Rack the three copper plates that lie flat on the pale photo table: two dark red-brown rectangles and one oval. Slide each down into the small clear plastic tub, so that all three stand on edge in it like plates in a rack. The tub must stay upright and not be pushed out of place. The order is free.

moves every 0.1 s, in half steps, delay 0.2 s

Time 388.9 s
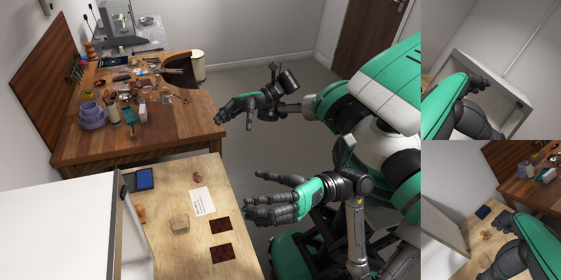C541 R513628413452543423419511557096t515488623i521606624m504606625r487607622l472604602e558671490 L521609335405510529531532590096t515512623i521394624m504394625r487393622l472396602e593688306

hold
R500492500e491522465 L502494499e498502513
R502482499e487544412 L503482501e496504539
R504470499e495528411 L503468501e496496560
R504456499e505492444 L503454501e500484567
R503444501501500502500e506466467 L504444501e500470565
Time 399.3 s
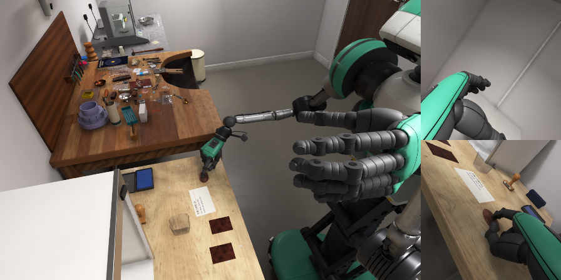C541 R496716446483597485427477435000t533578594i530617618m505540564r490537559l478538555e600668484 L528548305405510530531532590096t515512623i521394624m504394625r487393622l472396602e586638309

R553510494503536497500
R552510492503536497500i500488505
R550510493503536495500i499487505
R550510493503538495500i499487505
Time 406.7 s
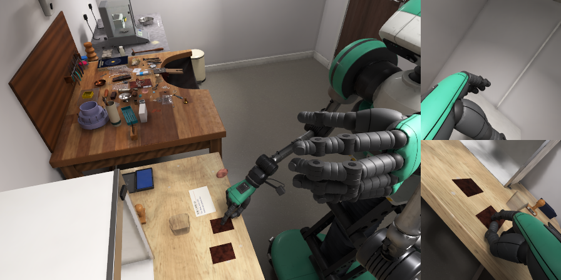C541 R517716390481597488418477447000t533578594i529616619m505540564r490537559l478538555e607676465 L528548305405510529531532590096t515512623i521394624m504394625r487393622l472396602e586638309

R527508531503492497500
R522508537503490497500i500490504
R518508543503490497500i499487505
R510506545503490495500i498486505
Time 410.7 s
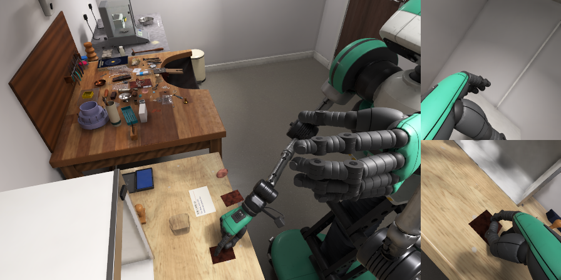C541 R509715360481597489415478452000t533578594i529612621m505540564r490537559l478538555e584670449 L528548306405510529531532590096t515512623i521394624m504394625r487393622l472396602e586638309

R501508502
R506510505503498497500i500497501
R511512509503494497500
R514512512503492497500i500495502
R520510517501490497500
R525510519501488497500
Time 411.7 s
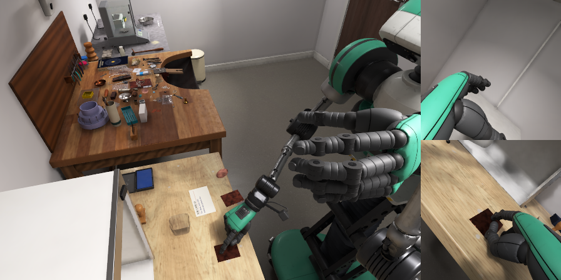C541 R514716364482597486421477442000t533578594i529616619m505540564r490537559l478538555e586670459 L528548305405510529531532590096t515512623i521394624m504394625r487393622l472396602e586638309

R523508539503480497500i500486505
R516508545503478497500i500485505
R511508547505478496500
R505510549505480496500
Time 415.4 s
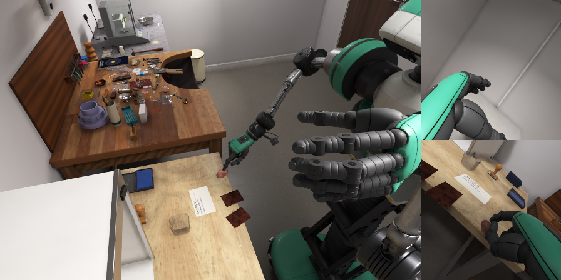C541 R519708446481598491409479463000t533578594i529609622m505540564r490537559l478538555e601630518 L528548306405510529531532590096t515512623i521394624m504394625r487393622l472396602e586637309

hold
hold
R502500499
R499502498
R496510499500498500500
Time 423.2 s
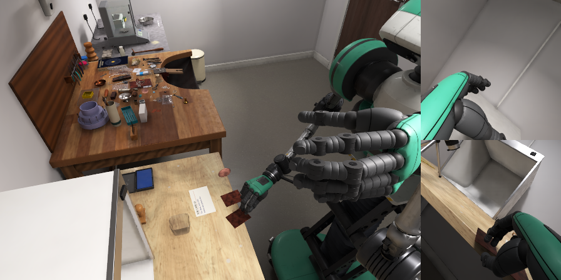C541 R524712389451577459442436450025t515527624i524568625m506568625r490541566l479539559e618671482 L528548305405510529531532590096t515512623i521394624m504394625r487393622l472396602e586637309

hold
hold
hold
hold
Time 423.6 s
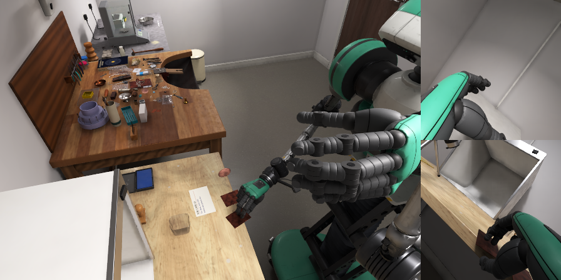C541 R523712387451577459441436450028t515526624i524568625m506568626r490540566l479539560e615672481 L528548305405510529531532590096t515512623i521394624m504394625r487393622l472396602e586637309

Rt500503500i500497500m500497500
Rt500505500i500495500m500495500
Ri500494500m500495500
Rt500504500i500494500m500494500
Rt500503500i500494500m500494500
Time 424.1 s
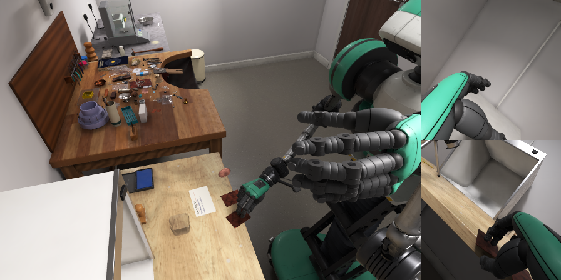C541 R523712387451577459441436450019t515530624i524563626m506564626r490540566l479539560e615672481 L528548305405510529531532590096t515512623i521394624m504394625r487393622l472396602e586638309

Rt500503500i500494500m500499500
Rt500504500i500494500
Rt500504500i500499499
Rt500506498i499495498m500495498r500500499l500500499
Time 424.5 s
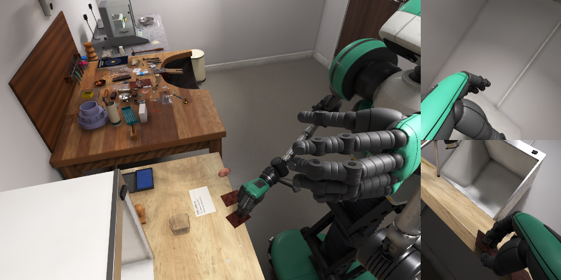C541 R523712387451577459441436451012t515533625i524558627m506561626r490540566l479539560e615672481 L528548305405510529531532590096t515512623i521394624m504394625r487393622l472396602e586638309

Ri498494498r500500498l500500498
Rt501507498i498492498m500493498r500500497l501500497
R500494500t501509498r500500497
R498488501t501510497r500500497l501501498
R496480499t501512496i499494498m500495498r500500497l500501498
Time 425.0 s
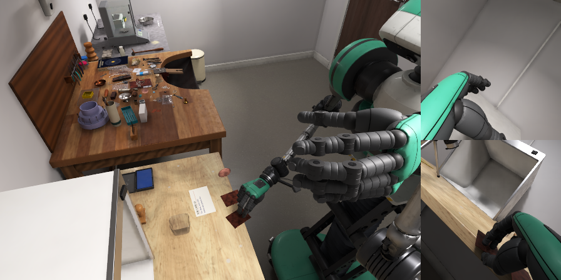C541 R523712387451576458442436451009t515533624i524556626m506558625r490540563l479539557e616672481 L528548305405510529531532590096t515512623i521394624m504394625r487393622l472396602e586638309

R494476495t501513496i499493498m500495498
R493472492
R489470491t501511497i498491497m499495498r500501498l500501498
R483466486503500497500t501511496i498490496m499495498
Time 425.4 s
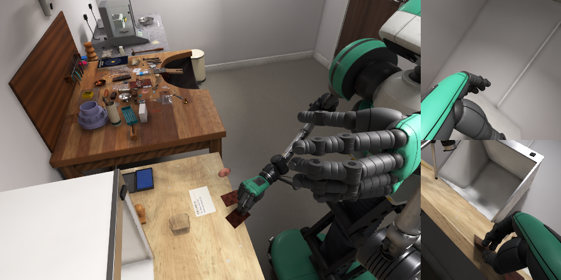C541 R522706386451577459441436451000t515539623i524555626m506555624r490540560l479540555e611670484 L528548306405510529531532590096t515512623i521394624m504394625r487393622l472396602e586638309

R478464482506500494500t502511496i498490496m500495498r500501498l500501498e419470522
R466460479509498489500t502512495i498490496m500495498r499501498e397460520
R454456479510494486500t502513495m500494498l500500499
R440454483512488484500r500501498l500500499
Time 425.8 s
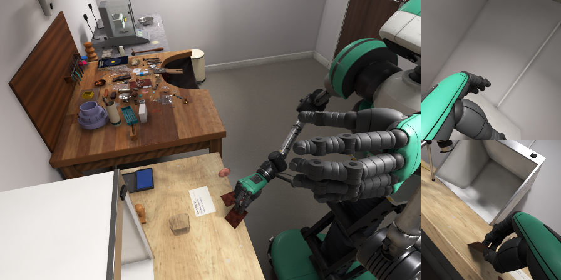C541 R516699383455581462438441448000t515541622i523552625m506554624r490542558l478541552e597665487 L528548305405510529531532590096t515512623i521394624m504394625r487393622l472396602e586637309

R427454487512482484500m499493497
R418454492512480484500i498491496l500501499
R415454496510478484500
R424460497508480487500
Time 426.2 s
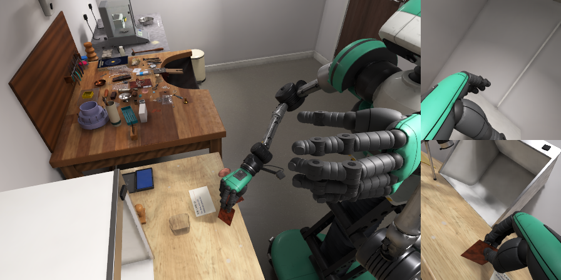C541 R502690380470588465439453435000t515542622i523552625m506553624r490542556l478542551e573650488 L528548305405510529531532590096t515512623i521394624m504394625r487393622l472396602e586637309

R439466498505486490500
R455474496506488492500
R459476496506488492500
R456476499504490492500e460424466
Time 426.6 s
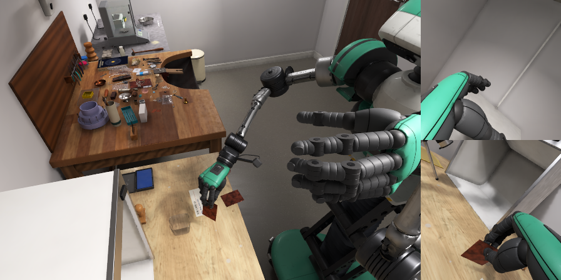C541 R491685380480592466444461427000t515542622i523552625m506553624r490543556l478542551e557630484 L528548306405510529531532590096t515512623i521394624m504394625r487393622l472396602e586638309

R452478501504492492500e472454465
R453482498506492492500e485496465
R454484494506490492500e492524463
R456488495504488492500
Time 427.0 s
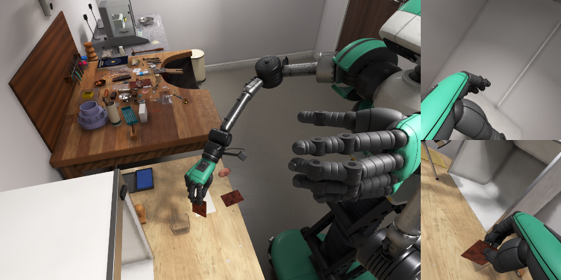C541 R482681380486594468446466423000t515542622i523552625m506553624r490543556l478542551e551621477 L528548305405510529531532590096t515512623i521394624m504394625r487393622l472396602e586638309

R448494493503490495500
R441500491505492494500
R448506489503494495500
R462508491503496497500
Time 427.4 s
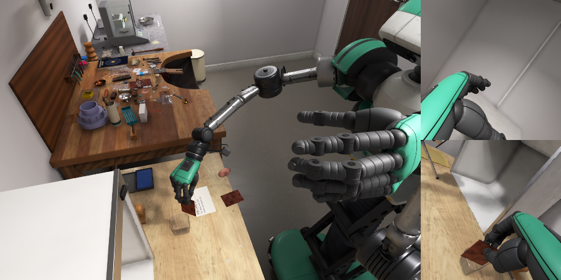C541 R472680379494595470451471418000t515542622i523552625m506553624r490543556l478542551e549626465 L528548306405510529531532590096t515512623i521394624m504394625r487393622l472396602e586637309

R479508498502498499500
R490500501
hold
hold
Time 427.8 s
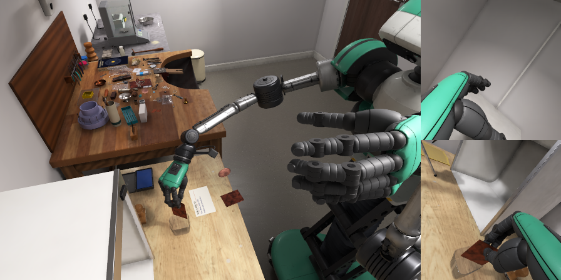C541 R466681378496596471452472417000t515542622i523552625m506553624r490543556l478542551e548627455 L528548305405510529531532590096t515512623i521394624m504394625r487393622l472396602e586637309

R506502498501500508500
R513508494498500513500
R515518493498498513500
R511526494497498511500
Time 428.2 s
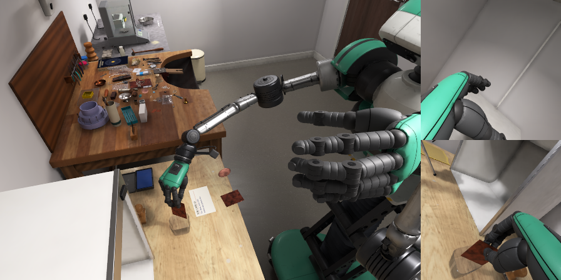C541 R467682377491595470454470417000t515542622i523552625m506553624r490543556l478542551e549628458 L528548305405510529531532590096t515512623i521394624m504394625r487393622l472396602e586637309

R505532496
R503536497
R499532496
R499528496
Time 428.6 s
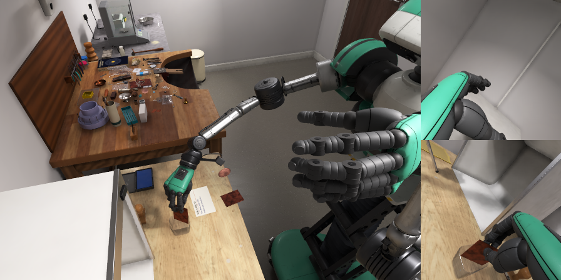C541 R469688376487594469456467417000t515542622i523552625m506553624r490543556l478542551e550632458 L528548306405510529531532590096t515512623i521394624m504394625r487393622l472396602e586638309

R499522498t502511496i498490496m500492496r499501499
R501518497
R499514498
R499510498
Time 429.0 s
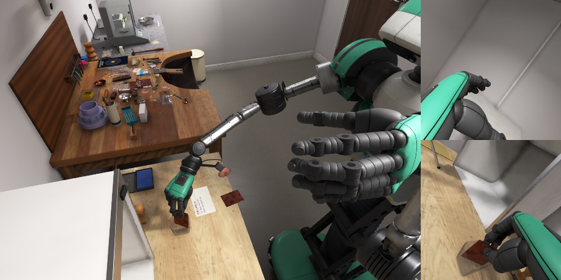C541 R468693376487594469456467417000t515541622i524551625m506553624r490543556l478542551e551635455 L528548305405510529531532590096t515512623i521394624m504394625r487393622l472396602e586637309

hold
hold
hold
R501500502
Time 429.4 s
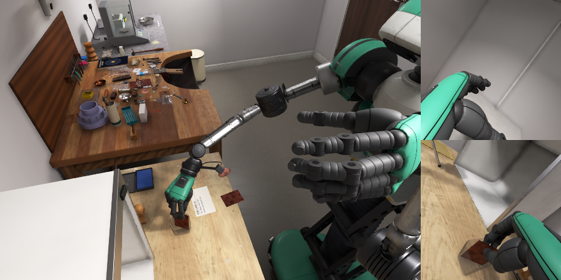C541 R468695375487594469456467417000t515541622i524551625m506553624r489543556l478542551e551636454 L528548305405510529531532590096t515512623i521394624m504394625r487393622l472396602e586637309

R500502500
R500504500
R499504498
R500504500
R500504500
R500500500
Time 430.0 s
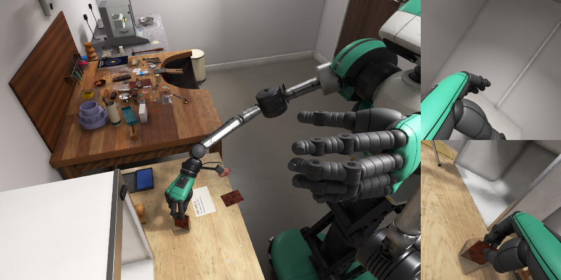C541 R468695375487594469456466417000t515541622i524551625m506553624r489543556l478542551e551636453 L528548305405510529531532590096t515512623i521394624m504394625r487393622l472396602e586637309

hold
R500500500
hold
hold
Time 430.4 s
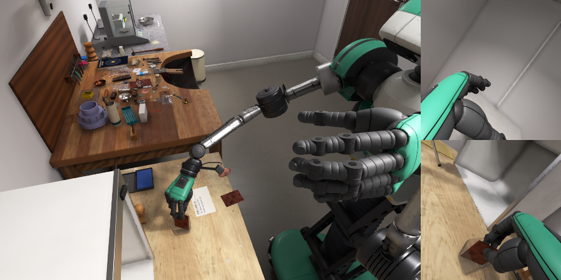C541 R468695375487594469456467417000t515541622i524551625m506553624r489543556l478542551e551636453 L528548305405510529531532590096t515512623i521394624m504394625r487393622l472396602e586638309

hold
R500498500t501507498i498495498m500496498
Rt500501500i500499500m500499500
R501494502t500499500i500501500m500501500
R501492504t500499500i500501500m500502500
R502486508t500498499i500502499m500502499
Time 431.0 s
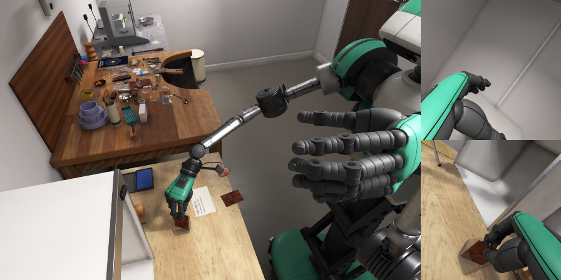C541 R468695375487594469456467417000t515539623i525552625m506554625r489543556l478542551e551636453 L528548305405510529531532590096t515512623i521394624m504394625r487393622l472396602e586638309

R505482509t500498500i500503500m500503500
R505474509t500491501i500512500m500509500r500499502l500499501
R506466511t500488502i500514501m500512501r500498506l501498505
R506456513r500499504l501497505
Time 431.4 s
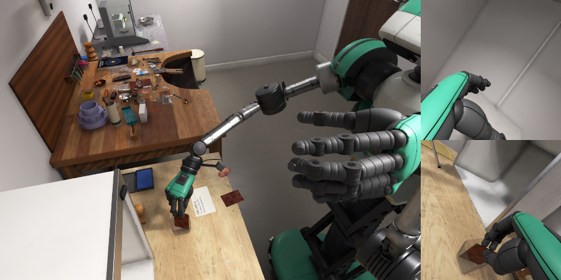C541 R469692377487594469456467417007t514536623i524557625m507559625r490543556l478542551e551635458 L528548305405510529531532590096t515512623i521394624m504394625r487393622l472396602e586638309

R509452516500502500500i499505500r501497504l500499504
R532468528497510505500r501498504l500500503
R556490537496520508500e516464602
R564508536494520506500i500501500r500500502e516458589
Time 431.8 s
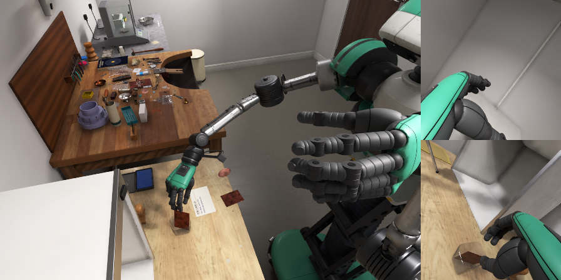C541 R473684382483594470453465419027t515526624i524568625m507568625r491539563l478540557e551630468 L527548305405510530531532590096t515512623i521394624m504394625r487393622l472396602e586638309

R555508527493516504500r499501502l501499502e518474564
R550512520494512502500e528514550
R547514517494512502500e544550545
R552516524495516504500r500500501e563578545
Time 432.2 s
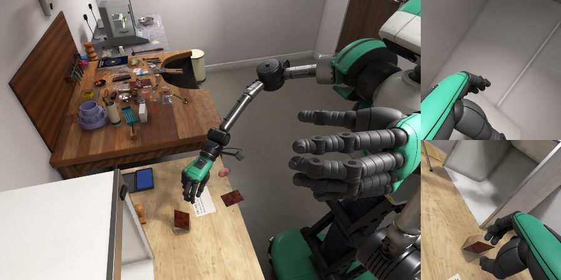C541 R483685387476592469446461426028t514526624i524568625m507568625r490540565l479539559e556626484 L528548306405510530531532589096t515512623i521394624m504394625r487393622l472396602e586638309

R561518533494522506500t501499500e578586547
R567520540494526508500
R577522543493528511500
R584526547493530511500
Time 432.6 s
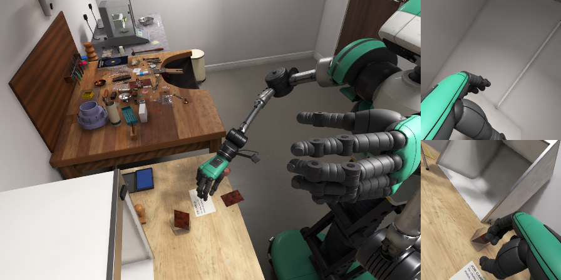C541 R496689394467589469436455438028t515525624i524568625m507568625r490540566l479539560e571642493 L528548306405510530531532589096t515512623i521394624m504394625r487393622l472396602e586638309

R589530549493532511500
R586532546493532511500
R583536543493530511500
R577540539493526511500
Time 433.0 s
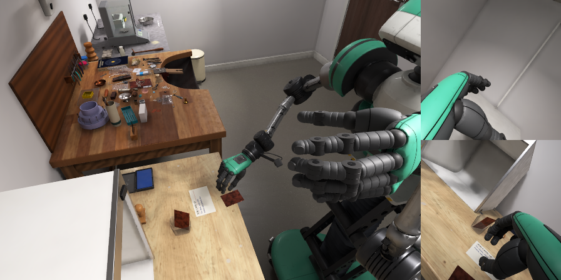C541 R514694403454584473429446455028t515525624i524568625m507568625r490540566l479539560e596656499 L528548305405510530531532589096t515512623i521394624m504394625r487393622l472396602e586638309

R563552533493522511500e626538475
R545564523493516513500e616536455
R524568511495510512500
R509562501497506509500
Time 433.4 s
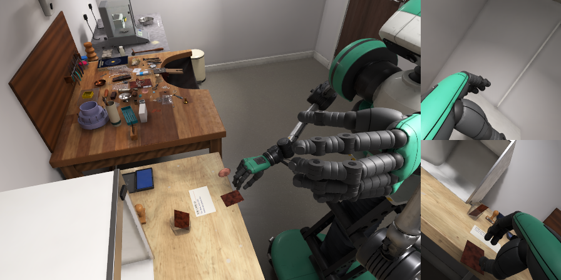C541 R525705410443578475428438468029t515525624i524568625m507568625r490540566l479539560e621664494 L528548306405510529531532590096t515512623i521394624m504394625r487393622l472396602e586637309

R491542492
R479522488
R474506489
R481502493
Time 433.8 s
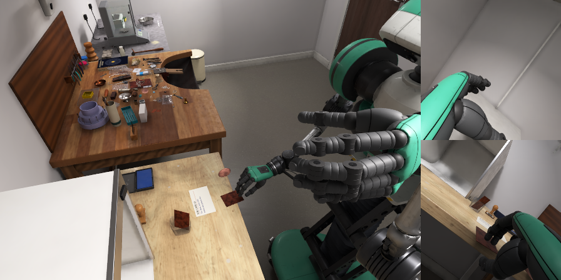C541 R523712409440576475430435471029t515525624i524568625m507568625r490540566l479539560e629670483 L528548305405510529531532590096t515512623i521394624m504394625r487393622l472396602e586638309

R491500497
hold
hold
hold
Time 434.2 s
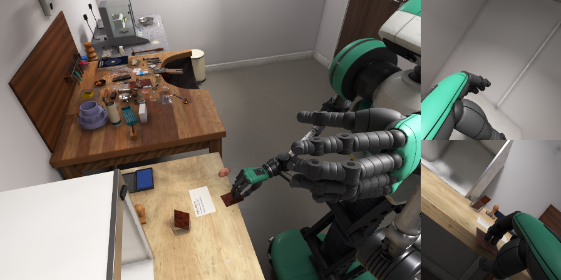C541 R520712408440576475430435470029t515525624i524568625m507568625r490540566l479539560e627671482 L528548306405510529531532590096t515512623i521394624m504394625r487393622l472396602e586637309

Rt500503500i500498500m500497500
R500500500t500505500i500496500m500495500
Rt500505500i500496500m500495500
Rt500505500i500496500m500495500
Rt500504500i500496500m500495500
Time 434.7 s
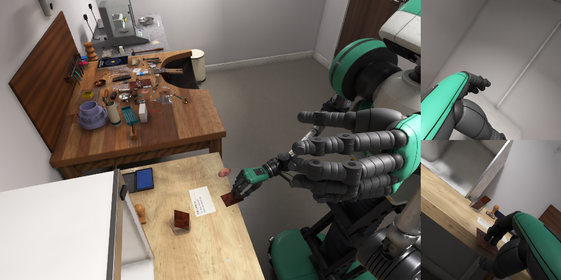C541 R520712408440576475430435470020t515529624i524565625m507564625r490540566l479539560e627671482 L528548305405510529531532590096t515512623i521394624m504394625r487393622l472396602e586637309

Rt499504500i500496500m500500499
Rt499504500i500496500m500500499
Rt500504500i500495500
Rt500505500i500501500
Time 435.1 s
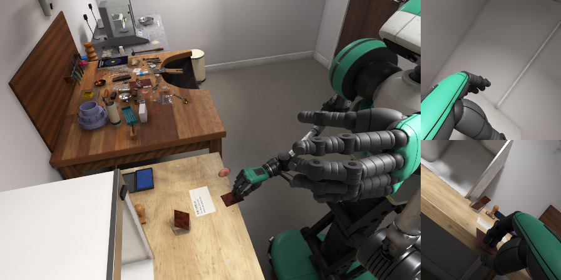C541 R520712408440576475430435470013t515533624i524561625m507563625r490540566l479539560e627671482 L528548305405510529531532590096t515512623i521394624m504394625r487393622l472396602e586638309

Rt500505500i500501500
Rt500504499i499496499m500498500
Rt501506497i499492498m499496499r500501498l500501498
R500498500t501508497i499490498m499494498r500500497l500500497
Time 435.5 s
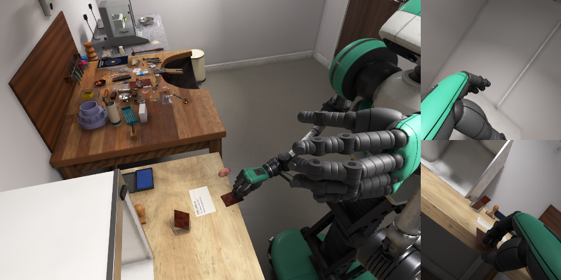C541 R520712408440576475430435470010t515537625i524561626m507563625r490540566l479539560e627671482 L528548305405510529531532590096t515512623i521394624m504394625r487393622l472396602e586638309

R500494500t501510497m500494498r500500497
R500488500t501512496r500500497l501500498
R497480499t501513496i498492497r500500497l501501498
R493474498t501514495i498492497m500496499l501501498
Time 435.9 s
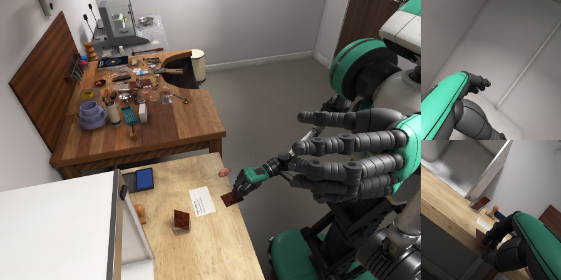C541 R520711408440576475430435471006t515538624i524558626m506559624r490540563l479539557e627670483 L528548305405510529531532590096t515512623i521394624m504394625r487393622l472396602e586638309

R491472497i498491496m499495498r500501498l500500498
R486470494t502512495m499495498r500501498l500500498
R481466491503500495500t502512496i498490497r500501498
R473464488503500491500t502512496i498491497r500501498l500501498
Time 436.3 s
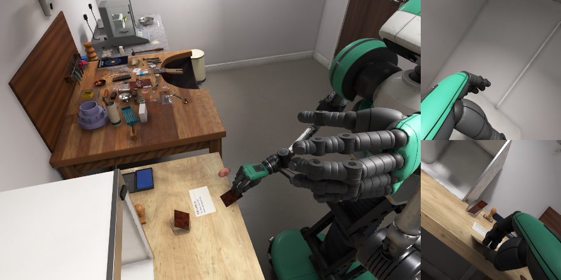C541 R519705407440576475430435471000t515543623i523556625m506557624r490541560l479540554e622669486 L528548305405510529531532590096t515512623i521394624m504394625r487393622l472396602e586638309

R465458484507498487500t502513495i498490496m500496498r500501498
R457452478508494485500t502513495i498490496m500494498
R451444471510486484500r500501498l500501499
R444440463512480484500m500493497
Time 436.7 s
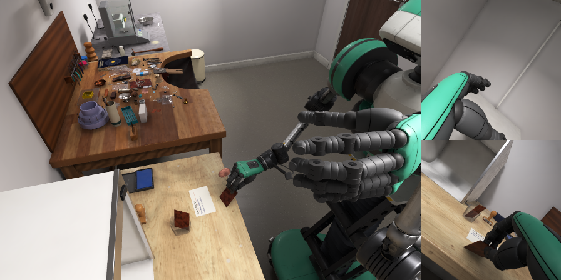C541 R512697404447582478425442467000t514545622i523555625m506557624r490542557l478541552e607665491 L528548306405510529531532590096t515512623i521394624m504394625r487393622l472396602e586637309

R436434457512474486500
R432430452514470485500
R432430452514468483500
R432434452514470483500
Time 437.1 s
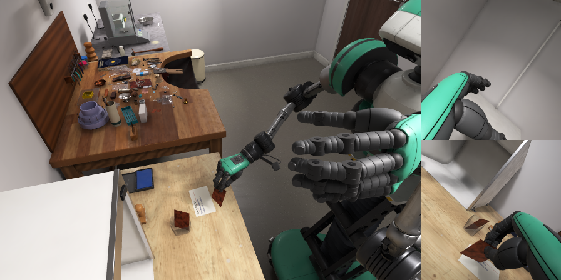C541 R500685395460589478427454449000t514545622i522554625m507557624r490542556l478542551e582655491 L528548306405510529531532590096t515512623i521394624m504394625r487393622l472396602e586637309

R430444451512470484500
R429454449512468486500
R427466450512468486500
R428480451512470486500
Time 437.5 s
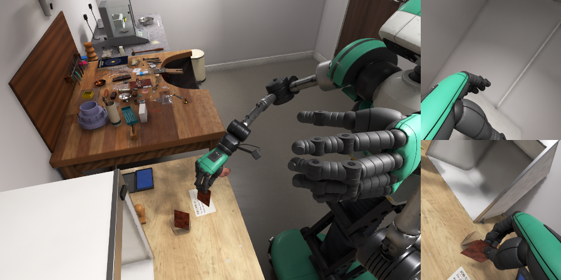C541 R485673385477595481437470428000t514545622i522555625m507557624r490542556l478542551e562641482 L528548306405510529531532590096t515512623i521394624m504394625r487393622l472396602e586637309

R430500451512472486500
R435518453511474488500
R450534461508480491500
R466542473505488494500
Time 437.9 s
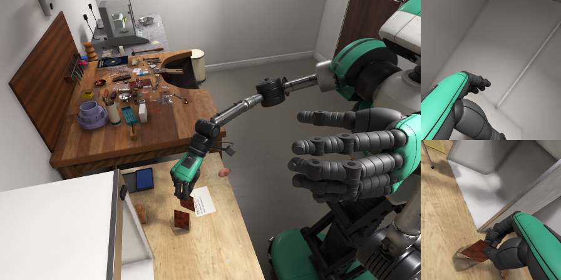C541 R472673377489598485449482416000t514545622i522555625m507557624r490542556l478542551e551633460 L528548305405510529531532590096t515512623i521394624m504394625r487393622l472396602e586637309

R478540484503492497500
R484530490
R492516494502498499500
hold
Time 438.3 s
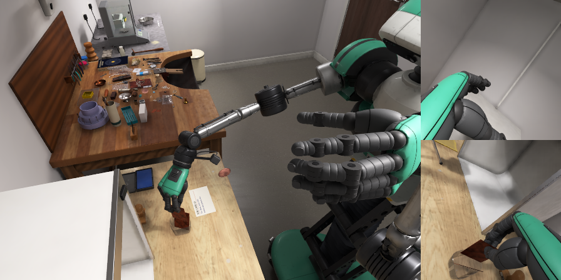C541 R467681372493599487455485412000t514545622i522555625m507557624r490542556l478542551e549630445 L528548305405510529531532590096t515512623i521394624m504394625r487393622l472396602e586637309

hold
hold
R504508501502500506500t502511496i499490496m499492496r499501499
R509516501503500510500
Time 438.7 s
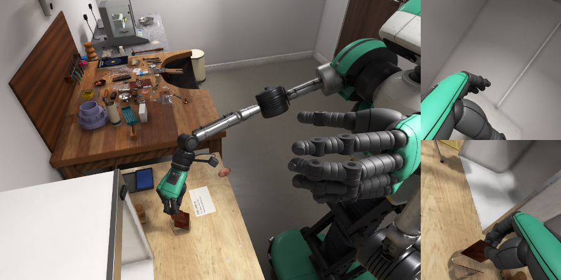C541 R466682372493599488455486412000t514545622i522555625m507557624r490542556l478542551e549630443 L528548305405510529531532590096t515512623i521394624m504394625r487393622l472396602e586637309

R511530501503500510500
R507538502
R503540501
R500536500
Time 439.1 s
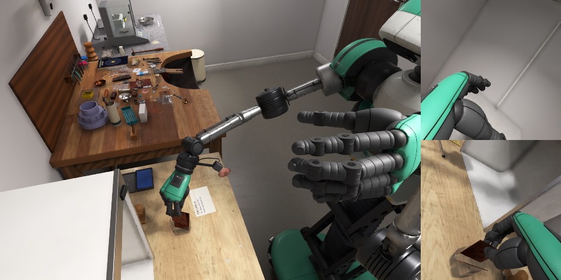C541 R468688373488599490456486411000t514544623i524554625m506556624r490543556l478542551e551634446 L528548306405510529531532590096t515512623i521394624m504394625r487393622l472396602e586638309

R500530500
R501524502
R503516501
R502510499
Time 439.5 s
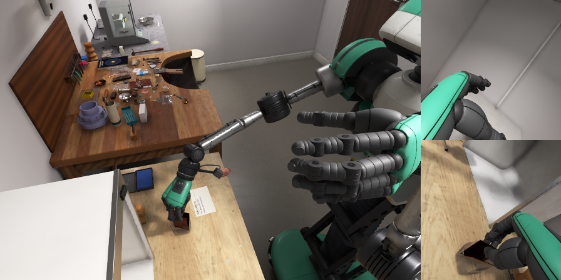C541 R467694373488599490456485412000t514544623i524554625m506556624r490543556l478542551e552636443 L528548305405510529531532590096t515512623i521394624m504394625r487393622l472396602e586637309

R500506500
hold
hold
Rt502509497i499493498m500494497
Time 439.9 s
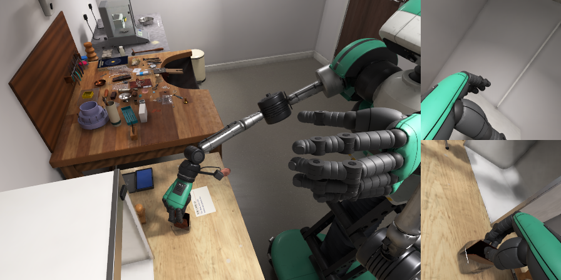C541 R467695372488599489456485412000t514544623i524554625m506556624r490543556l478542551e552636442 L528548305405510529531532590096t515512623i521394624m504394625r487393622l472396602e586637309

R501502502t500503499i499498499m500498499
R503498503t500499500i500501500m500501500
R504494505t500499500i500501500m500501500
R502488506t500498500i500502500m500502500
R502480508t500498500i500502500m500502500
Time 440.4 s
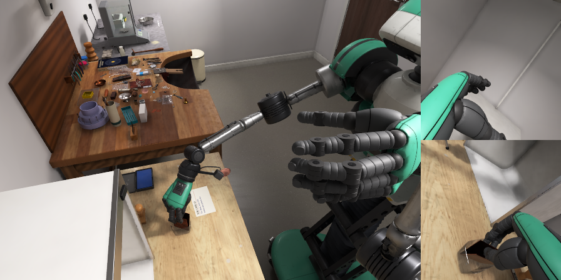C541 R468694373488599490456485412000t514542623i524555625m506558624r490543556l478542551e552636444 L528548305405510529531532590096t515512623i521394624m504394625r487393622l472396602e586638309

R504474511t500497500i500503500m500503500
R507468515t500495500m500502500r500498502l500499502
R507458515t501495501i500502500m500500501r500499504l501498503e493488538
R508454518t501495501i500502500r500498507l501498506
